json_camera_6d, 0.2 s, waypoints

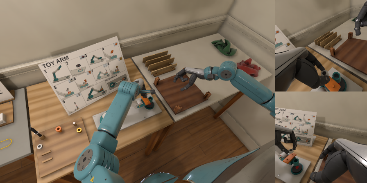R 213 -36 774, -57 67 48, -46 -74 50, 29, tips 15 16 124, 15 77 125, 7 44 74. L 39 10 791, 36 52 78, 9 81 -58, 8, tips 16 -30 124, 15 -61 125, 7 -45 63. Base. Camera 771, 7 -59 -81
{"right": {"position": [0.213, -0.036, 0.774], "rotation": [-0.685, -0.064, -0.725, -0.457, -0.738, 0.497], "gripper": 0.029, "thumb": [0.015, 0.016, 0.124], "index": [0.015, 0.077, 0.125], "middle": [0.007, 0.044, 0.074]}, "left": {"position": [0.039, 0.010, 0.791], "rotation": [0.930, -0.274, -0.244, 0.086, 0.808, -0.583], "gripper": 0.008, "thumb": [0.016, -0.030, 0.124], "index": [0.015, -0.061, 0.125], "middle": [0.007, -0.045, 0.063]}, "base": [0.000, 0.000, 0.000]}

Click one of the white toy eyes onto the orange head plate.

{"right": {"position": [0.213, -0.036, 0.773], "rotation": [-0.685, -0.064, -0.726, -0.457, -0.738, 0.497], "gripper": 0.029, "thumb": [0.015, 0.016, 0.124], "index": [0.015, 0.077, 0.125], "middle": [0.007, 0.044, 0.074]}, "left": {"position": [0.037, 0.015, 0.802], "rotation": [0.929, -0.274, -0.248, 0.086, 0.813, -0.576], "gripper": 0.000, "thumb": [0.017, -0.041, 0.121], "index": [0.017, -0.050, 0.121], "middle": [0.007, -0.045, 0.063]}, "base": [0.000, 0.000, 0.000]}
